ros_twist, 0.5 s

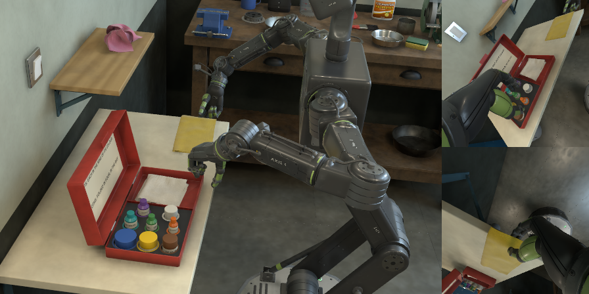R 441 -356 842, 24 96 -17, 2 -18 -98, 18, tips 15 30 125, 23 64 126, 6 64 125, -10 40 66, -21 39 60. L 339 337 1055, 8 -5 -100, -78 62 -9, 39, tips 15 -20 125, 23 -74 125, 6 -74 125, -10 -40 66, -22 -40 59. Base. Camera 210 1626 1965, 6 -84 -53, -99 -10 5

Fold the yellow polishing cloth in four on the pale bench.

right_twist: {linear: {x: 0.000, y: 0.000, z: 0.000}, angular: {x: 0.00, y: 0.00, z: 0.00}}
right_gripper: {position: 0.010}
right_thumb: {thumb_x: 0.001, thumb_y: 0.011, thumb_z: -0.001}
right_index: {index_x: 0.000, index_y: -0.009, index_z: 0.000}
right_middle: {middle_x: 0.000, middle_y: -0.007, middle_z: 0.000}
right_ring: {ring_x: 0.000, ring_y: 0.000, ring_z: 0.000}
right_little: {little_x: 0.000, little_y: 0.000, little_z: -0.002}
left_twist: {linear: {x: 0.000, y: 0.000, z: 0.000}, angular: {x: 0.00, y: 0.00, z: 0.00}}
left_gripper: {position: 0.040}
left_thumb: {thumb_x: 0.000, thumb_y: 0.000, thumb_z: 0.000}
left_index: {index_x: 0.000, index_y: 0.000, index_z: 0.000}
left_middle: {middle_x: 0.000, middle_y: 0.000, middle_z: 0.000}
left_ring: {ring_x: 0.000, ring_y: 0.000, ring_z: 0.000}
left_little: {little_x: 0.000, little_y: 0.000, little_z: 0.000}
cmd_vel: {linear: {x: 0.000, y: 0.000}, angular: {z: 0.000}}
